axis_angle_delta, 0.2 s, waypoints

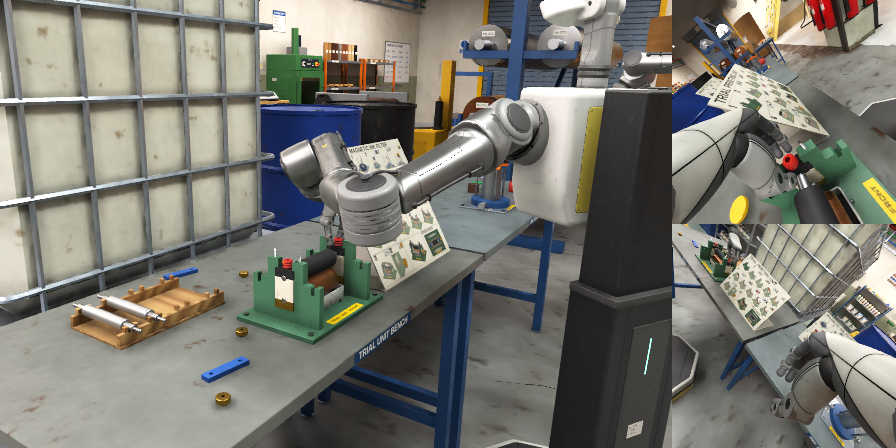R 407 -448 351, 0 0 -100, 57 82 0, 34, tips 14 26 134, 25 76 136, 7 76 136, -11 76 131. L 336 467 149, 0 -6 -100, -53 85 -5, 31, tips 15 -28 134, 26 -74 135, 7 -75 135, -11 -45 67. Base. Camera -851 1033 539, 87 -41 -26, -42 -91 2

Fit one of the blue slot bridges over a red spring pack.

right position: 0.0 0.0 0.0; rotation: -0.21 -0.69 0.69 0.3; gripper: 3.4; thumb: 0.0 0.0 0.0; middle: 0.0 -0.1 0.0
left position: 0.1 0.2 2.0; rotation: 0.82 -0.46 0.33 0.9; gripper: 3.0; thumb: 0.0 0.0 0.0; index: 0.0 -0.1 0.0; middle: 0.0 0.1 0.0; ring: 0.0 0.1 0.3
base: 0.0 0.0 0.0
